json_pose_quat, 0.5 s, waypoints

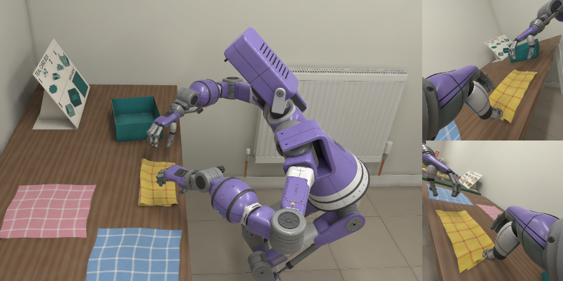R 532 -137 91, 18 38 -91, 74 55 38, 52, tips 15 13 124, 21 80 125, 4 81 125, -13 81 122. L 493 122 91, 17 -39 -91, -74 55 -38, 52, tips 15 -13 124, 21 -80 125, 4 -81 125, -13 -81 122. Base. Camera 535 1331 1051, -11 -84 -54, -99 9 6
{"right": {"position": [0.532, -0.137, 0.091], "rotation": [0.001, 0.422, 0.881, 0.216], "gripper": 0.052, "thumb": [0.015, 0.013, 0.124], "index": [0.021, 0.080, 0.125], "middle": [0.004, 0.081, 0.125], "ring": [-0.013, 0.081, 0.122]}, "left": {"position": [0.493, 0.122, 0.091], "rotation": [0.005, 0.419, -0.881, 0.218], "gripper": 0.052, "thumb": [0.015, -0.013, 0.124], "index": [0.021, -0.080, 0.125], "middle": [0.004, -0.081, 0.125], "ring": [-0.013, -0.081, 0.122]}, "base": [0.000, 0.000, 0.000]}

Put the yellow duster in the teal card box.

{"right": {"position": [0.582, -0.095, 0.089], "rotation": [-0.021, 0.176, 0.982, 0.067]}, "left": {"position": [0.511, 0.075, 0.090], "rotation": [0.019, 0.174, -0.982, 0.066], "index": [0.021, -0.081, 0.125]}}
